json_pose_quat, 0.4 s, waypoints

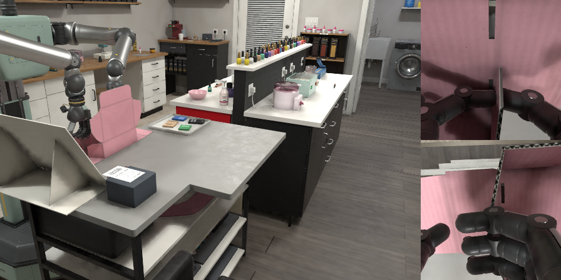R 533 -125 75, 0 0 -100, -4 100 0, 17, tips 0 -51 142, 23 -17 119, 0 -17 120, -23 -16 119. L 577 109 18, 25 -3 -97, 4 100 -2, 0, tips 0 14 128, 23 -81 143, 0 -2 127, -23 -77 145. Base. Camera 1583 -1079 588, -41 84 -36, 90 44 1
{"right": {"position": [0.533, -0.125, 0.075], "rotation": [0.001, 0.018, -1.000, 0.000], "gripper": 0.017, "thumb": [0.000, -0.051, 0.142], "index": [0.023, -0.017, 0.119], "middle": [0.000, -0.017, 0.120], "ring": [-0.023, -0.016, 0.119]}, "left": {"position": [0.577, 0.109, 0.018], "rotation": [0.127, 0.020, 0.992, -0.014], "gripper": 0.000, "thumb": [0.000, 0.014, 0.128], "index": [0.023, -0.081, 0.143], "middle": [0.000, -0.002, 0.127], "ring": [-0.023, -0.077, 0.145]}, "base": [0.000, 0.000, 0.000]}

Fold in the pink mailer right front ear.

{"right": {"position": [0.532, -0.123, 0.072], "rotation": [0.002, 0.018, -1.000, 0.000], "gripper": 0.016, "thumb": [0.000, -0.052, 0.142], "index": [0.023, -0.017, 0.120], "ring": [-0.023, -0.016, 0.120]}, "left": {"position": [0.575, 0.110, 0.011], "rotation": [0.125, 0.024, 0.992, -0.004], "thumb": [0.000, 0.004, 0.123], "index": [0.023, -0.077, 0.145], "middle": [0.000, 0.015, 0.116], "ring": [-0.023, -0.077, 0.146]}}
